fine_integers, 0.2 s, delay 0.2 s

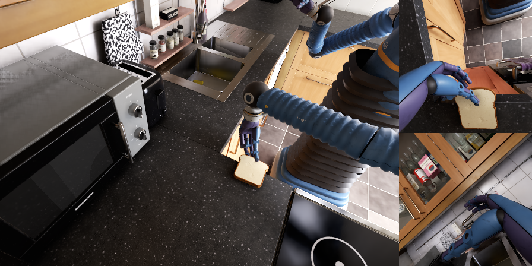R 567 -7 364, 52 84 14, 77 -54 33, 116, tips 15 -27 139, 23 111 142, 6 111 142, -11 111 137. L 479 672 11, -40 63 -67, -35 56 75, 37, tips 15 -15 144, 24 -68 142, 6 -68 142, -9 -31 70. Camera 504 1210 645, 23 -64 -73, -91 -40 6
56685,-694,36401,-13892,-11151,-19440,11620,1503,-2702,13872,2305,11069,14224,606,11095,14215,-1055,11149,13747,47893,67189,1138,7424,-25670,-11486,3737,1488,-1531,14434,2389,-6774,14193,619,-6762,14193,-872,-3143,7022

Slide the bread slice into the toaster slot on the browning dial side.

56671,-692,36410,-13885,-11145,-19455,11620,1502,-2701,13873,2305,11069,14224,606,11094,14215,-1056,11149,13747,48102,66827,1103,7426,-25668,-11489,3718,1498,-1515,14435,2390,-6803,14178,615,-6748,14190,-876,-3157,7010
